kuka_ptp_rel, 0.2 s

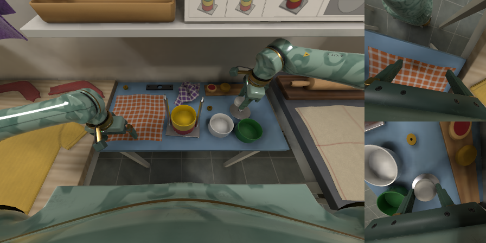R joints 97 53 -99 107 -126 92 -53, 493 -262 83, 6 0 -100, 99 -16 6, 52. L joints 66 64 -78 135 100 -106 106, 345 249 46, -1 0 -100, -5 100 0, 110. Torso joints 269. Base. Camera 160 -1 505, 48 0 -88, -1 -100 0

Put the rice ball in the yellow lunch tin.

R: PTP_REL {A1 0.42, A2 0.60, A3 0.94, A4 8.72, A5 -1.53, A6 3.70, A7 10.81}
R: GRIP(50.6)
